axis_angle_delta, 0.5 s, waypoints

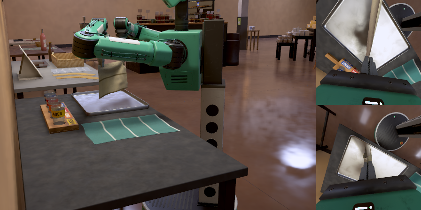R 410 -94 1079, 0 1 -100, -95 30 0, 2. L 472 103 1078, 0 0 -100, -95 30 0, 2. Base. Camera -128 1753 1330, 17 -95 -27, -98 -17 -1

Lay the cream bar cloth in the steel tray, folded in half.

right position: 0.0 0.3 0.0; rotation: 0.21 -0.44 -0.87 0.5; gripper: 0.2
left position: 0.0 0.4 0.0; rotation: -0.41 -0.75 -0.51 0.2; gripper: 0.0
base: 0.1 -0.6 -0.7
